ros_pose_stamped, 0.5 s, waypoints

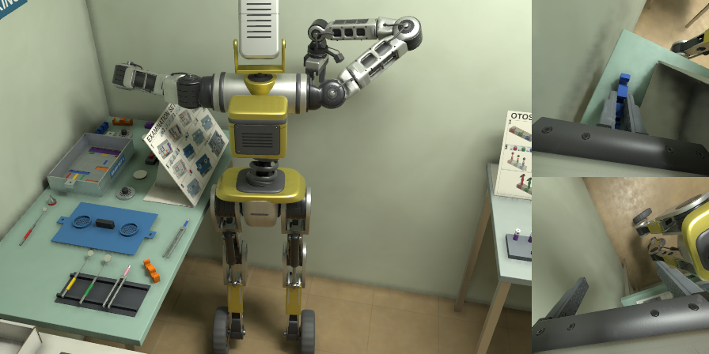R 249 -180 1133, 0 0 -100, -94 34 0, 110. L 411 245 846, 2 -50 -87, -100 -3 -1, 13. Base. Camera -1548 -123 2105, 79 6 -61, 6 -100 -1
right_pose: {position: {x: 0.2492, y: -0.1805, z: 1.1335}, orientation: {x: 0.575, y: -0.818, z: 0.000, w: 0.001}}
right_gripper: {position: 0.1100}
left_pose: {position: {x: 0.4113, y: 0.2449, z: 0.8464}, orientation: {x: 0.691, y: -0.675, z: 0.187, w: 0.178}}
left_gripper: {position: 0.0132}
base: {forward: 0.0000, left: 0.0000, turn_left: 0.000}

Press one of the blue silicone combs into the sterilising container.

right_pose: {position: {x: 0.2491, y: -0.1807, z: 1.1334}, orientation: {x: 0.575, y: -0.818, z: 0.000, w: 0.001}}
left_pose: {position: {x: 0.3930, y: 0.3991, z: 0.9076}, orientation: {x: 0.849, y: -0.512, z: 0.089, w: 0.091}}
left_gripper: {position: 0.0002}
base: {forward: 0.0001, left: 0.0000, turn_left: 0.000}
